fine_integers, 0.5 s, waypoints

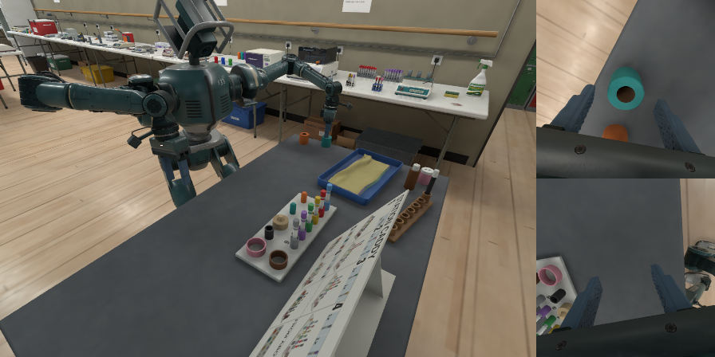R 427 -243 913, 18 0 -98, -92 -35 -17, 60. L 261 546 809, 1 0 -100, 60 -80 0, 72. Base. Camera 1098 -404 1333, -68 49 -55, 57 82 1
42748,-24317,91334,-24889,17275,-2183,6015,26081,54630,80945,29803,9908,149,7245,0,0,0

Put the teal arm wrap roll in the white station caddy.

42749,-24310,91336,-24890,17274,-2184,6015,26156,54670,77051,29805,9904,153,6646,-1,-1,-2
